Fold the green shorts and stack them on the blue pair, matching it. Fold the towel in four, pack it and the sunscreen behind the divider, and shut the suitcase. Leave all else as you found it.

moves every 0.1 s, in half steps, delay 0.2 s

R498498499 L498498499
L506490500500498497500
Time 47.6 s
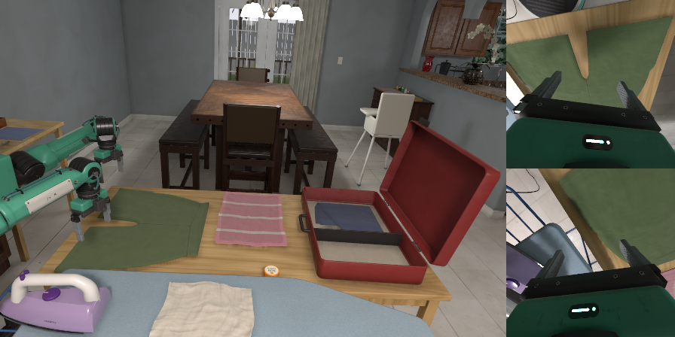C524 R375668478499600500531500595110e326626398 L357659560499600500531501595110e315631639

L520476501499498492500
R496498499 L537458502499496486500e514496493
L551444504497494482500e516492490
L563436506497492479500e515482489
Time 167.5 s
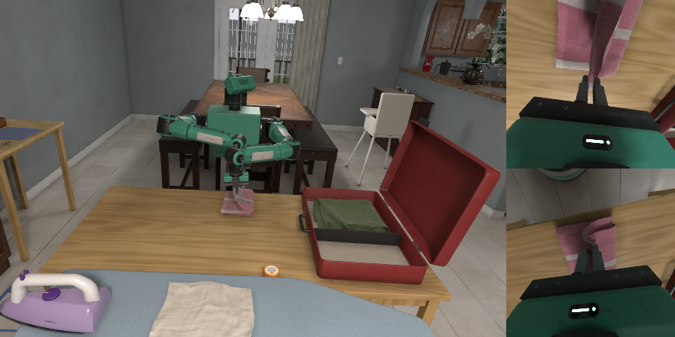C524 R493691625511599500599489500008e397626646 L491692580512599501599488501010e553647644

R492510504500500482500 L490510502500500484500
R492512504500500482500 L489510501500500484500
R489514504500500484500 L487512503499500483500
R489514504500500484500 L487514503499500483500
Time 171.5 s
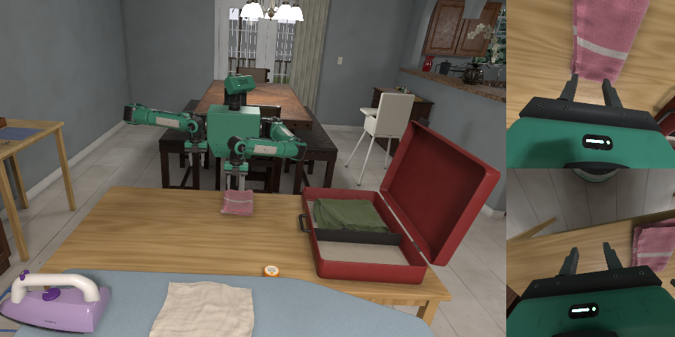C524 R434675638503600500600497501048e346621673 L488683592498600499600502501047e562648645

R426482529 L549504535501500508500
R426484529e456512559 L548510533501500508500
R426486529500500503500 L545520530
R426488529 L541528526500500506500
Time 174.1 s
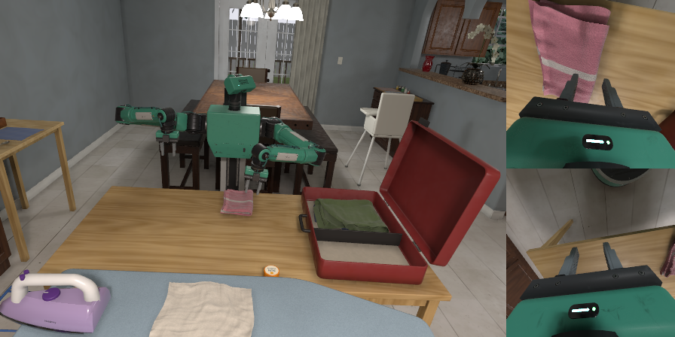C524 R395670652500600500600500501048e321633708 L508696605485599500599515501047e590659658

L498542499
L500536500500500503500
L499526502
hold
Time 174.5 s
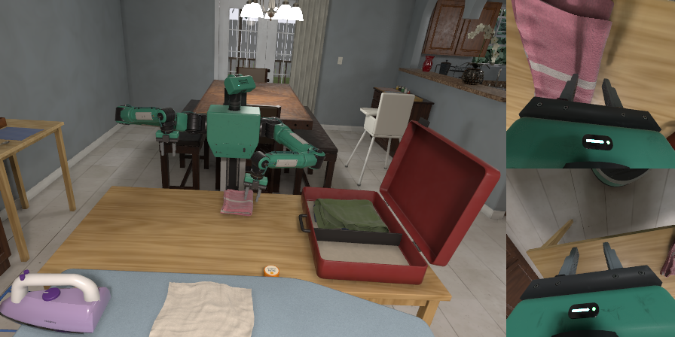C524 R395670652500600500600500501048e321633708 L507706604484599500599516501047e590664658

hold
L502498501
hold
L502500501
L500502503
L500504503
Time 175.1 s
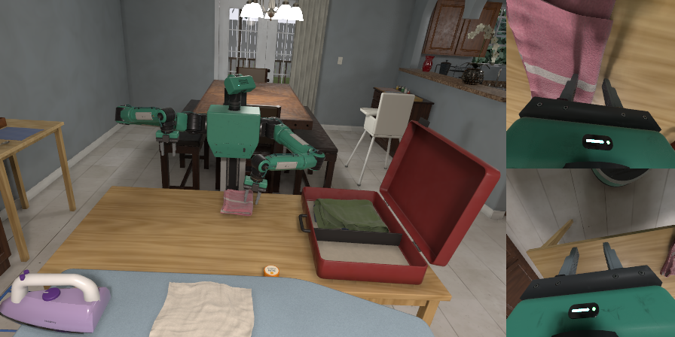C524 R395670652500600500600500501048e321633708 L507708604484599500599516501047e591666659

L499504502
L499506502
hold
hold
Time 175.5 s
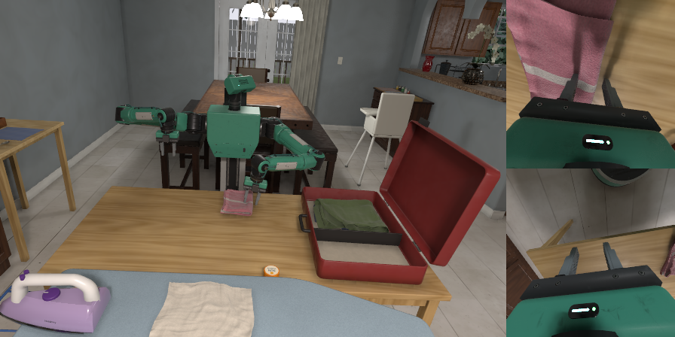C524 R395670652500600500600500501048e321633708 L507709604484599500599516501047e590667659

L502502501
L500504503
L500504503
hold
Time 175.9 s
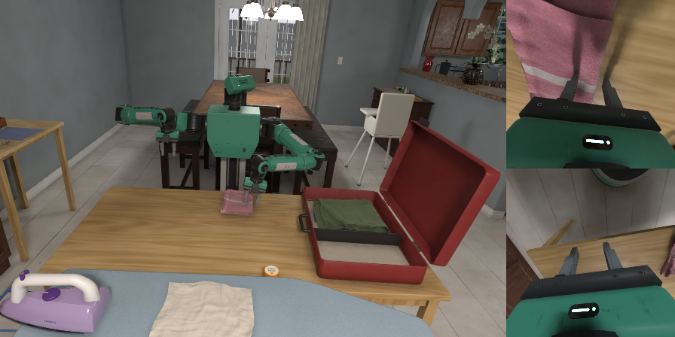C524 R395670652500600500600500501048e321633708 L507710604484599500599516501047e590667659

hold
hold
L500504503
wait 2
L500504503500500500496
hold
L500504503500502497495
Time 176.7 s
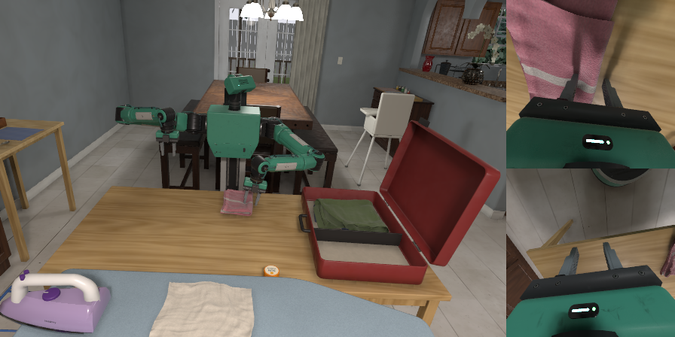C524 R395670652500600500600500501048e321633708 L507710604483599500599517501047e590668659

L499504502500502500500
L499504502500500500495
L497504503
L499504502502500501494
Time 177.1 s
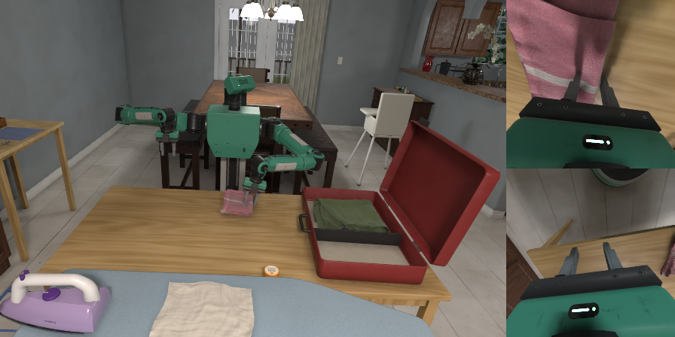C524 R394670652500600500600500501048e321633708 L506710604483598500598517500035e590668659

L496504502500500503500
L497506503500500503496
L496504502500500503500
L497504500500500503495
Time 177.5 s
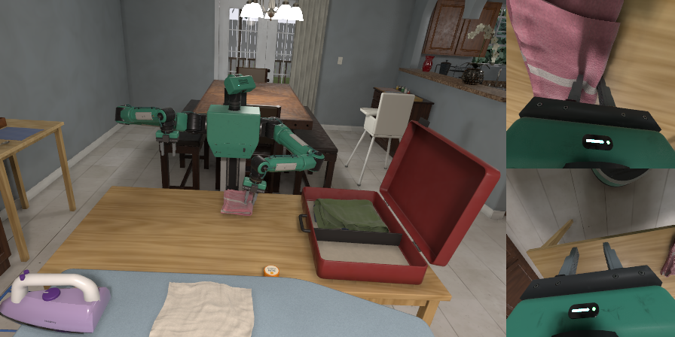C524 R395670652500600500600500501048e321633707 L505710604481598500598519500026e590668659

L496504502500500503500
L496502502499500504494
L496502502500500506500
L495504503501500508491
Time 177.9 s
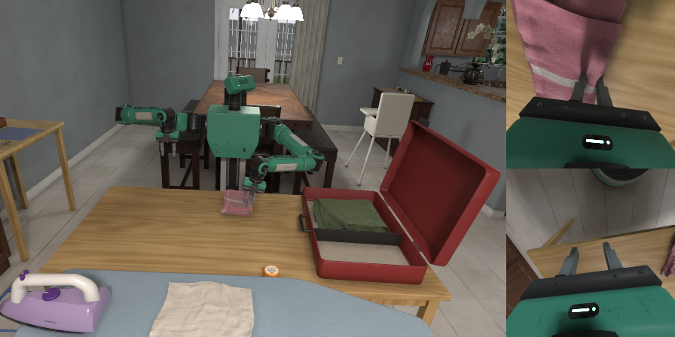C524 R395670652500600500600500501048e321633707 L504710604478598500598522500019e590669659

L493504502501500511491
L495504503501500511494
L497502503499500507494
L497504503500500503495
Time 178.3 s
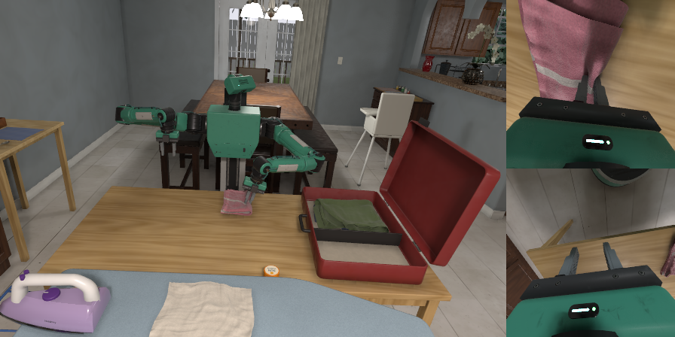C524 R395670652500600500600500501048e321633707 L503710604472596500596528500010e591670660

L497504503500500500495
hold
hold
L493494502
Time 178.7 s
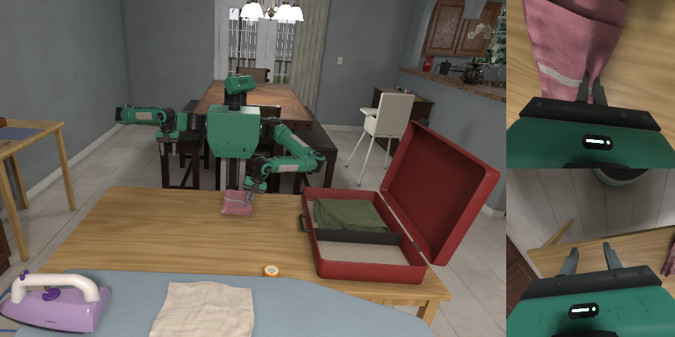C524 R395670652500600500600500501048e321633707 L503709604470596500596530500009e592671661

L489482501
L485468503
L485454503
L487442503
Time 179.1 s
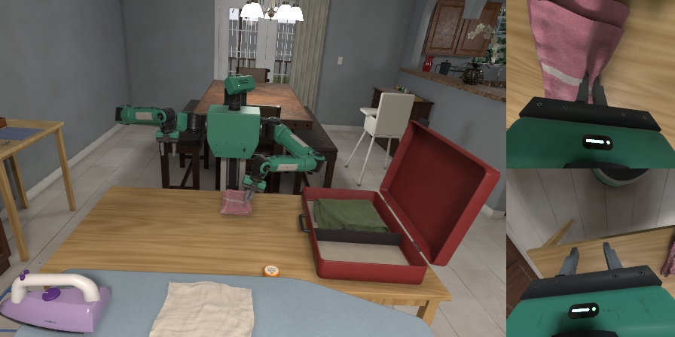C524 R395670652500600500600500501048e321633708 L501707604471596500596529500008e591670660

L490436502502498501500
L493428502502496501500
L499422502500492500500
L507416501499486502500e500456494
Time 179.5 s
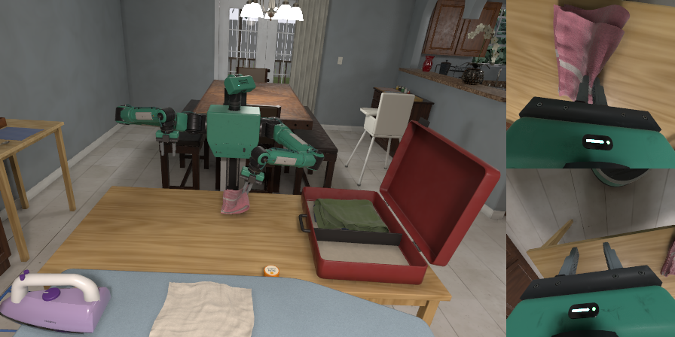C524 R395670652500600500600500501048e321633708 L499695604470596500596530501008e589666657

L517414501500482503500e504456498
L524416502500482503500e509462502
L527424502500480503500e512464505
L527438502500478503500
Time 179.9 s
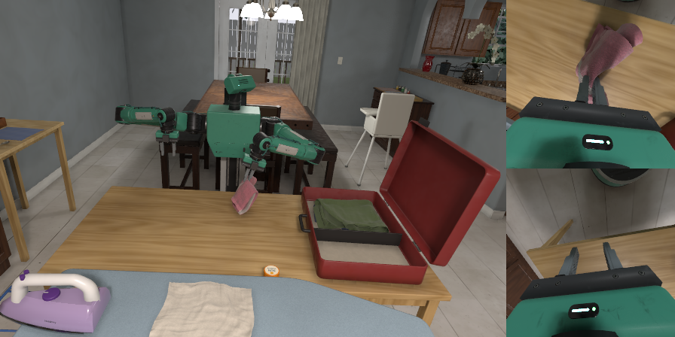C524 R395670652500600500600500501048e321633708 L500677604470595497595530511008e588657656

L531446500502476501500
L537456500500474500500
L541460498500472500500
L547464497500472500500
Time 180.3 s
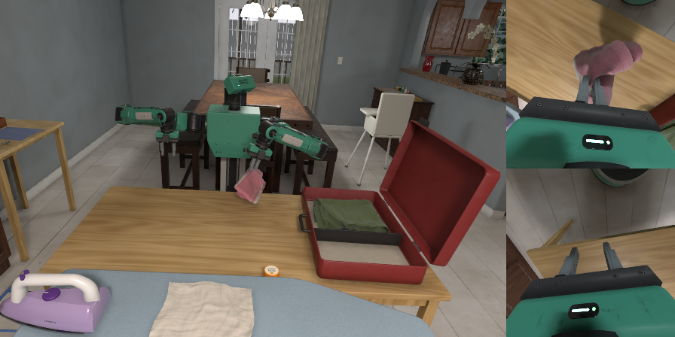C524 R395670652500600500600500501048e321633708 L507664604470595493591531526008e592650658

L551466496500472500500
L556468495500472500500
L559470495500470500500
L562472495500470500500
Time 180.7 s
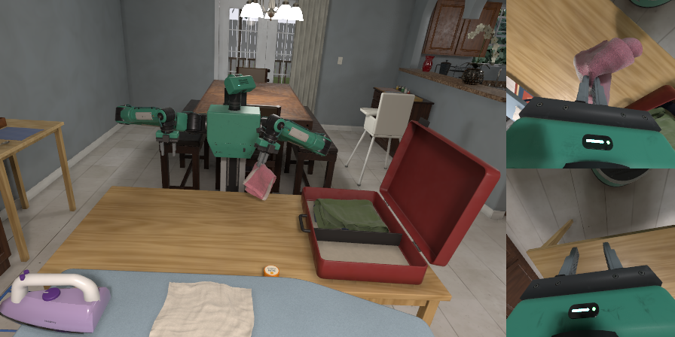C524 R395670652500600500600500501048e321633708 L517657603472595486585531544008e597646661

L563476493500472500500
L566478493500472500500e529484527
Re503494497 L568482494500472500500e528488529
L566486496500472500500
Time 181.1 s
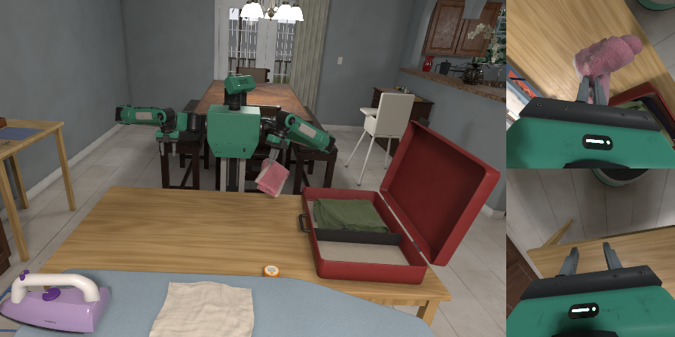C524 R395670652500600500600500501048e321633708 L530652601476595481574531560008e603644666

L568490494500472500500
L568494494500472500500
L568494494500472500500
L569494495500472500500
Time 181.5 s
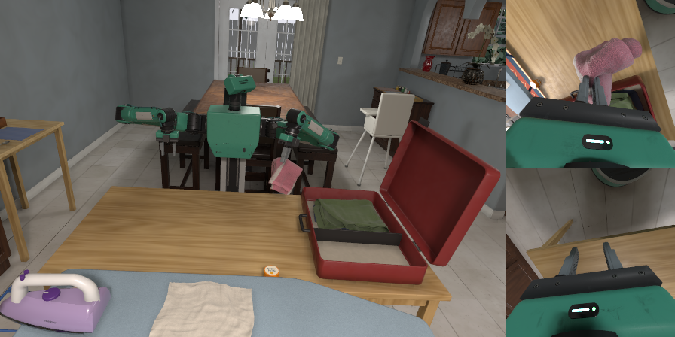C524 R395670652500600500600500501048e321632708 L544650600480595477560531574008e609642672

L572496495500474500500
L575496495498474499500
L578496495498472499500e522498526
L580496494500472500500e522494529
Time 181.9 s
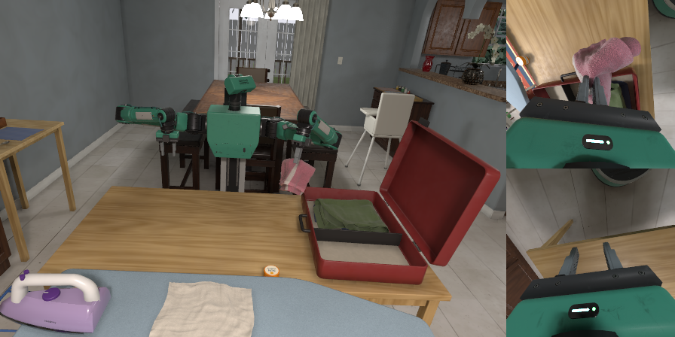C524 R395670652500600500600500501048e321633708 L559649599485595474545530584008e614643678

L580496494500472500500
L583496494500474500500
L583496494500474500500
L580498494500474500500
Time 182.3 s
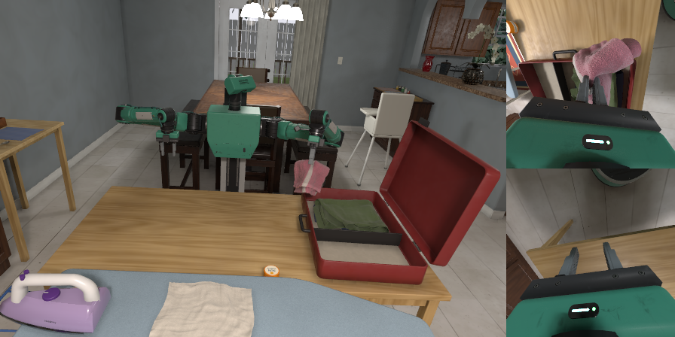C524 R395670652500600500600500501048e321633708 L576649597491595471527530591008e619642684

L575498495498476499500
L566498496498480499500
L557498498500482500500
L547498497500484500500
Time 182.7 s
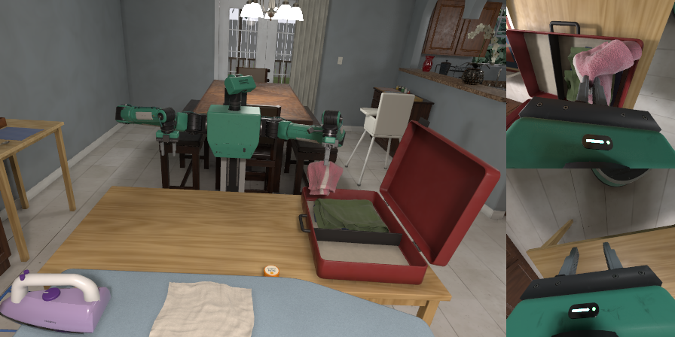C524 R395670652500600500600500501048e321632708 L593649596496595470511531595008e622642688

L534496497500488500500
L518496500
hold
hold
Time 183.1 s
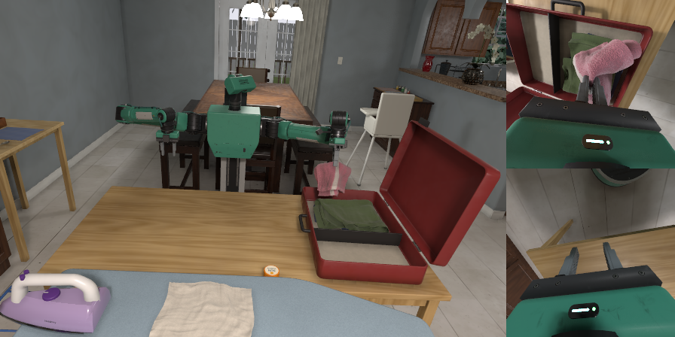C524 R395670652500600500600500501048e321632708 L603649595499595470502530595008e623643690

hold
hold
hold
L496498502
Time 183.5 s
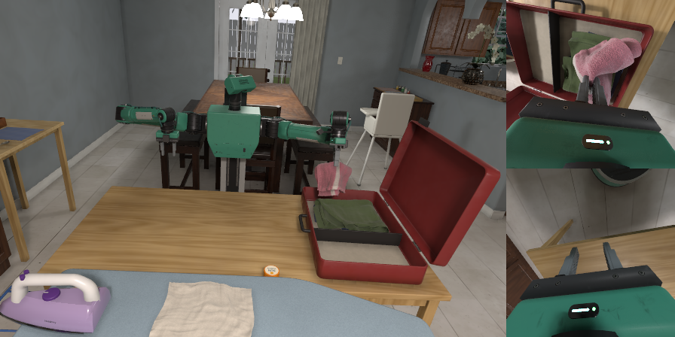C524 R395670652500600500600500501048e321632708 L603649595499595470502530595008e623643690

hold
hold
hold
hold
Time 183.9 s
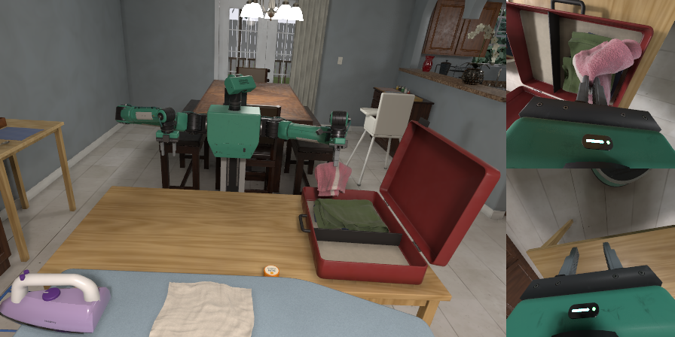C524 R395670652500600500600500501048e321632708 L602649595499595470502530595008e623643690

hold
hold
hold
hold
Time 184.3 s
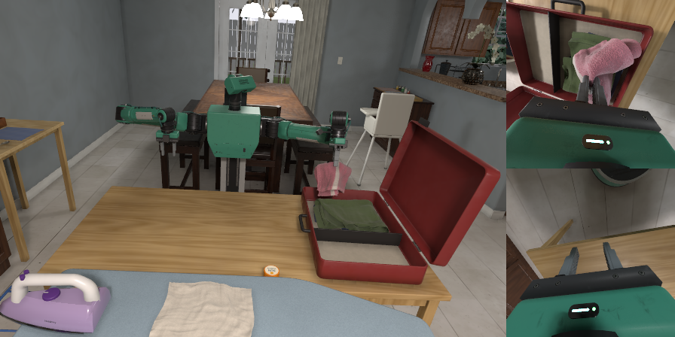C524 R395670652500600500600500501048e321632708 L602649595499595470502530595008e623643690

hold
hold
hold
hold
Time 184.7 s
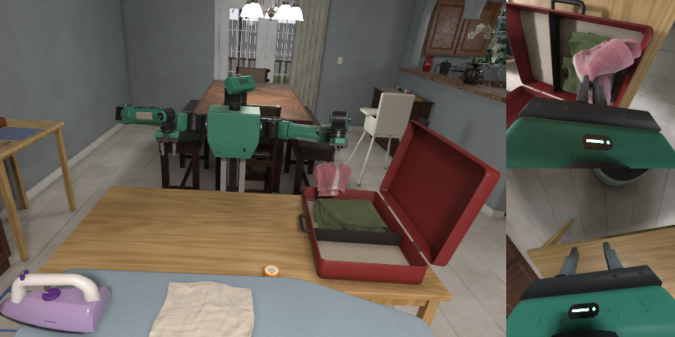C524 R395670652500600500600500501048e321632708 L602649595499595470502530595008e623643690

hold
hold
hold
hold
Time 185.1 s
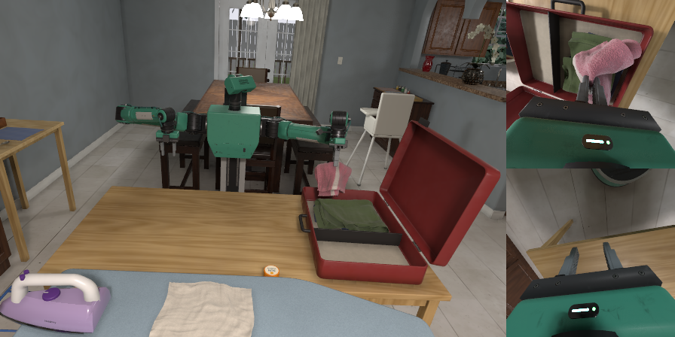C524 R395670652500600500600500501048e321632708 L602649595499595470502530595008e623643690

hold
hold
hold
hold
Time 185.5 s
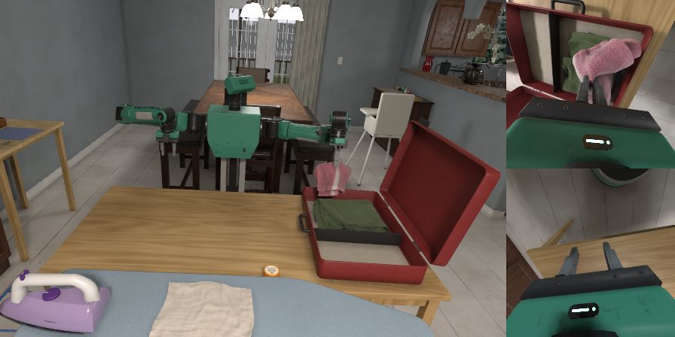C524 R395670652500600500600500501048e321632708 L602649595499595470502530595008e623643690

hold
hold
hold
hold
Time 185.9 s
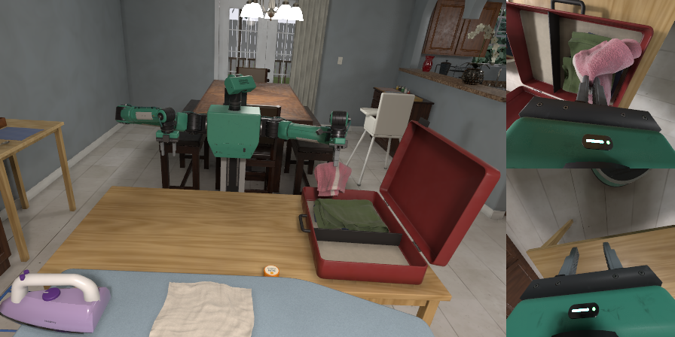C524 R395670652500600500600500501048e321632708 L602649595499595470502530595008e623643690

hold
hold
hold
hold
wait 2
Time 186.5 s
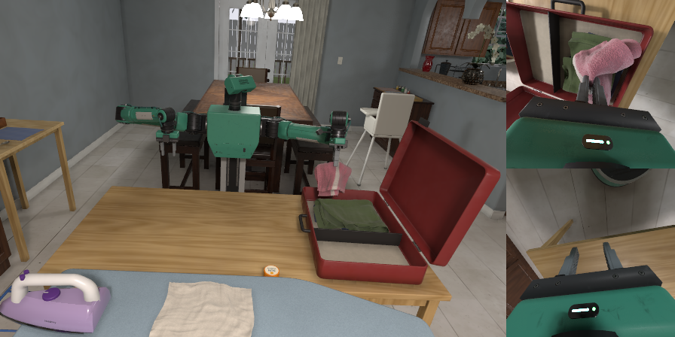C524 R395670652500600500600500501048e321632708 L602649595499595470502530595008e623643690

B504501500
B512504500
B523509500
B533512499
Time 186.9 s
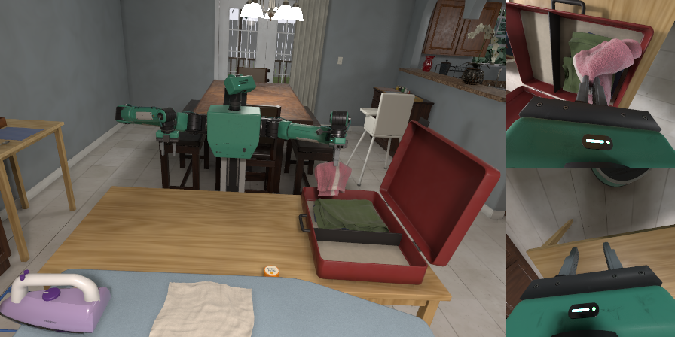C524 R395669652500600500600500501048e321632707 L603648595499595470502530595008e623643689

B542515499
B548518500
B554520500
B558521500
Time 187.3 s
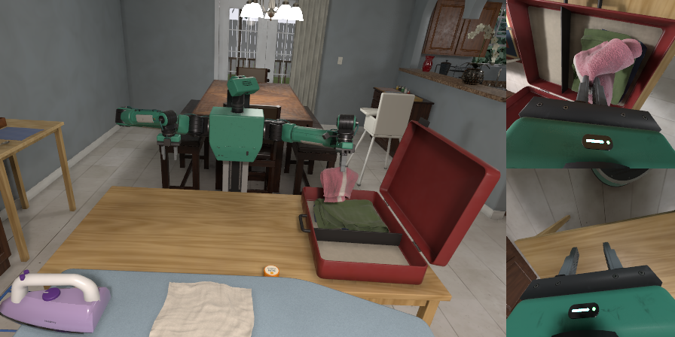C524 R402670633500600500600500501048e328632689 L609649576499595470503530595008e630643671

B560522500
B560522500
B558521499
B555520500
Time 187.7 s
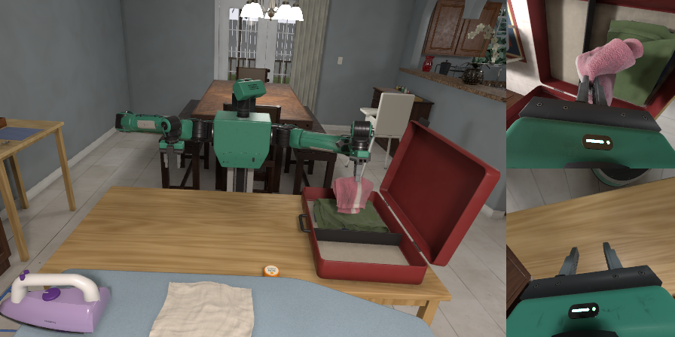C524 R410670611500600500600500501048e335632670 L618649554499595470502530595008e637643652

B549518500
B542515500
B533512499
B524509500
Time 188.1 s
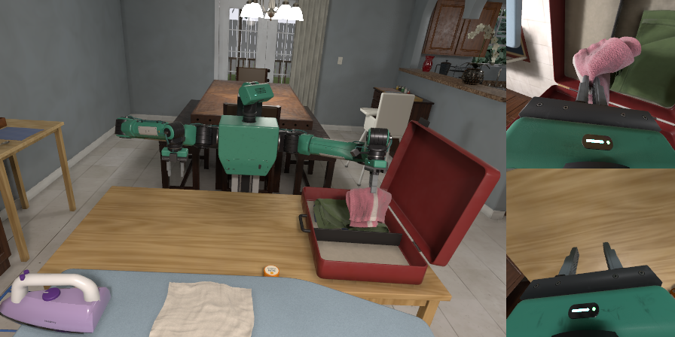C524 R419670589500600500600500501048e344632647 L626649531499595470503530595008e646643629

B513505500
hold
hold
hold
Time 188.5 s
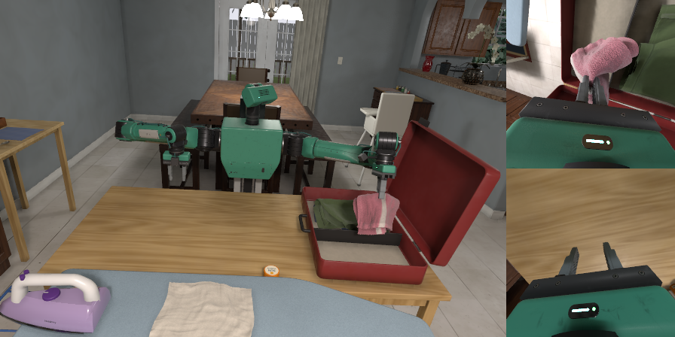C524 R422670580500600500600500501048e348633637 L629649523499595470503530595008e650643618

hold
hold
hold
hold
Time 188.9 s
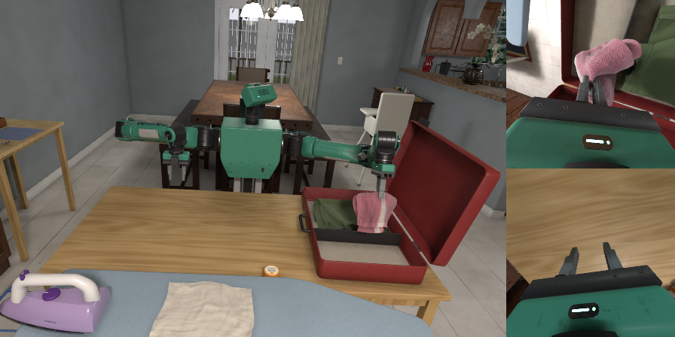C524 R421670581500600500600500501048e348632637 L629649523499595470503530595008e650643618

hold
hold
hold
Le500488503
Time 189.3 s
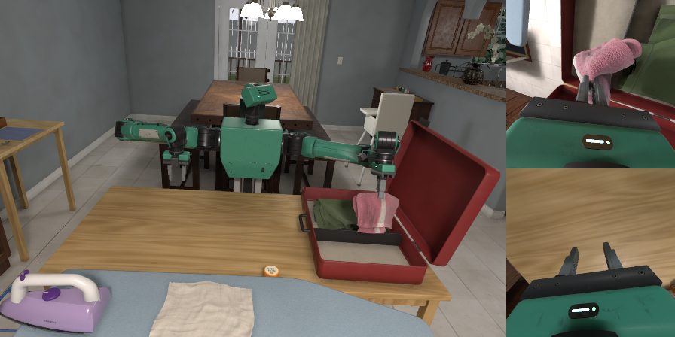C524 R421670581500600500600500501048e348632637 L629649523499595470503530595008e650643618

L499498502e502472507
Le504462514
Le504458517
L499498504e503462515
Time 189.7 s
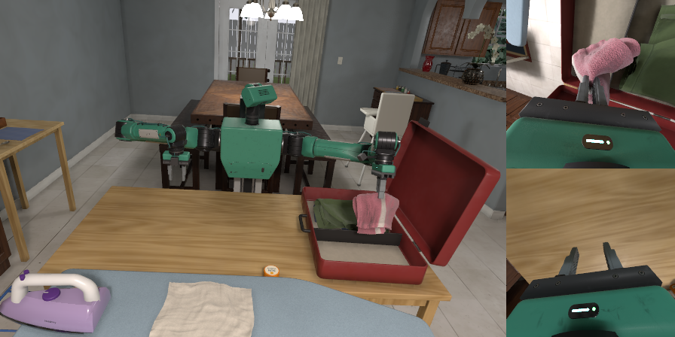C524 R421670581500600500600500501048e348633636 L629649523499595470503530595008e651640619

L499500504e501460517
Le498458514
Le497458513
Le494456510
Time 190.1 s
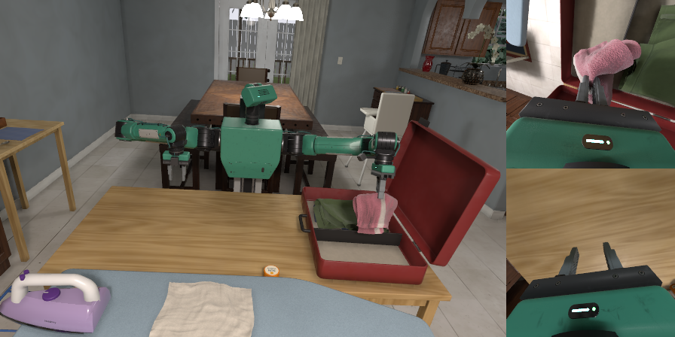C524 R421670581500600500600500501048e348633637 L629649523499595470503530595008e652629624

Le492456509
L500498503502500501500e489454509
Le488454508
L500498503e487454510
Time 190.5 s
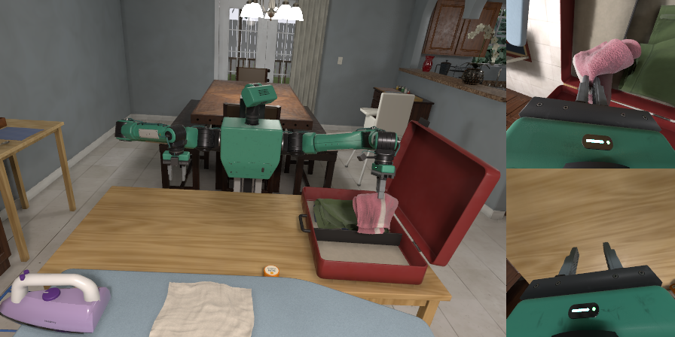C524 R421670581500600500600500501048e348633636 L629649523499595470503530595008e651622627

Le485454508
Le482452509
L499498504e478450508
Le475448508
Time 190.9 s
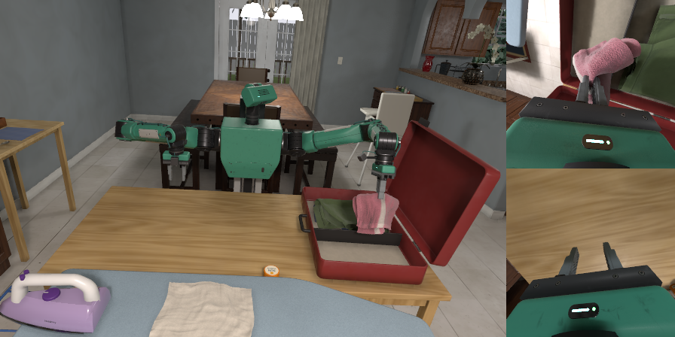C524 R421670581500600500600500501048e348632636 L629649523498595470503530595008e649613629

L500498503500498500500e472448502
Le476458501
L500498503
hold
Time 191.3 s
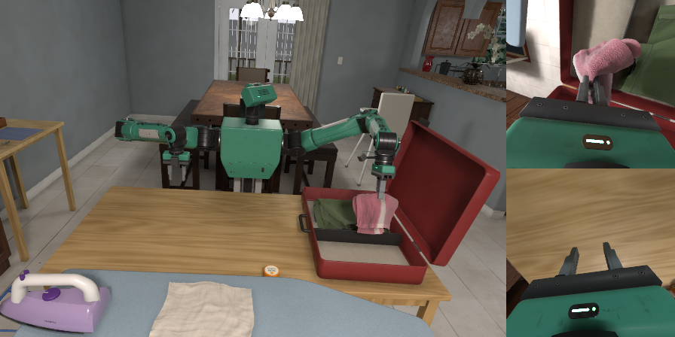C524 R421670581500600500600500501048e348632636 L629649523499595470503530595008e644602632

hold
hold
hold
L499498489e496508483
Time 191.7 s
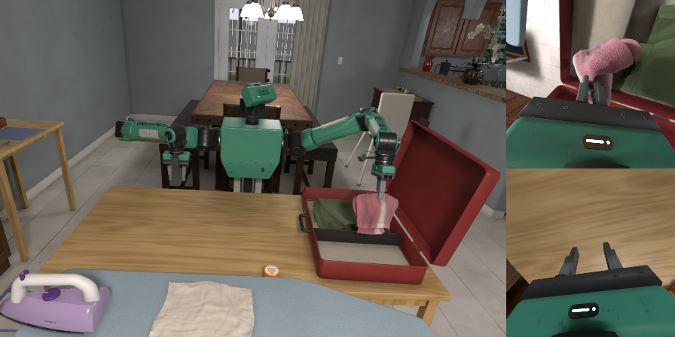C524 R421670581500600500600500501048e348632636 L629649523499595470503530595008e643599632

L501498474497498500500e494518469
L502500457e491524458
L501502449494500500500e489528451
L499506442493500499500e488532448
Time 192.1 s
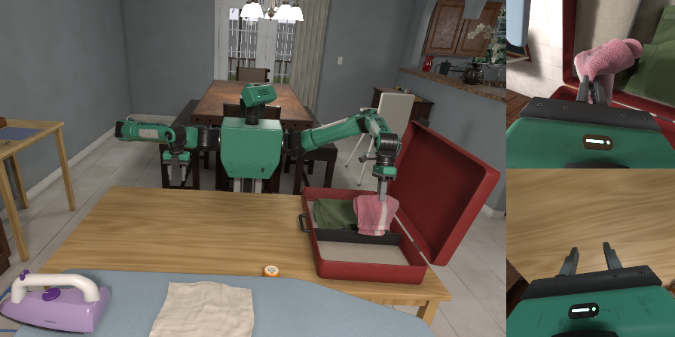C524 R421670581500600500600500501048e348633637 L629649519499595469502531595008e642601629

L500510440493498499500e487538447
L502512442492498501500e486536449
L501516446492500501500e485536453
L500518450492500501500e483534457
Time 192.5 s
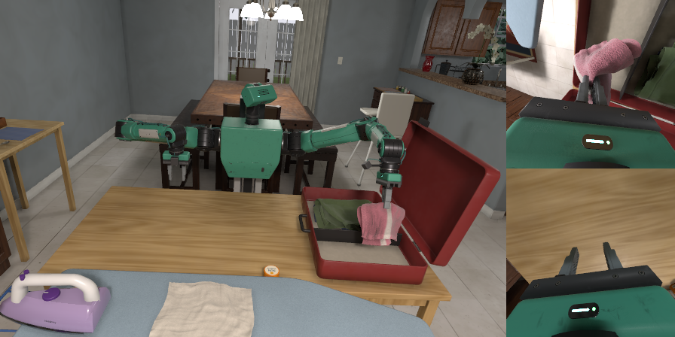C524 R421670581500600500600500501048e348632637 L629651506499594466502534594008e640608619

L500520453493498499500
L499522457493498499500
L499524460492500501500
L500534463492500501500
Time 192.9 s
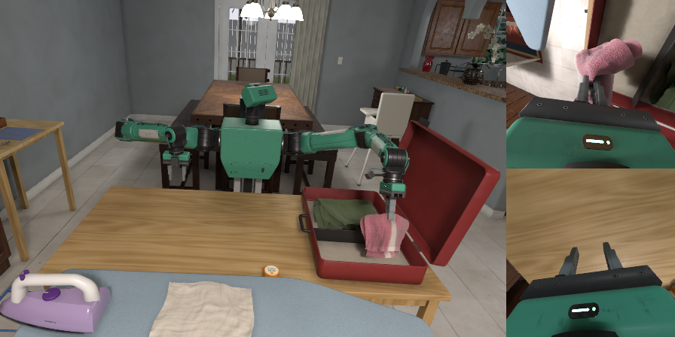C524 R421670581500600500600500501048e348633637 L630656495499592462502538592008e637614610

L501544464493500499500
L500550472493500499500
L498552480493500502500
L500548500e509518502
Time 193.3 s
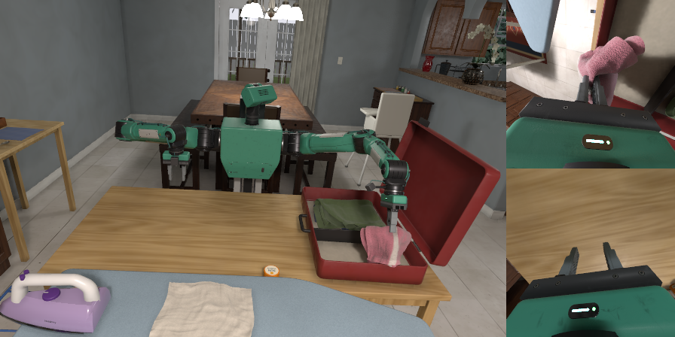C524 R421670581500600500600500501048e348633637 L630664487499591458503542591008e634619604

L500546518
L499544533
L499544541
L500542544
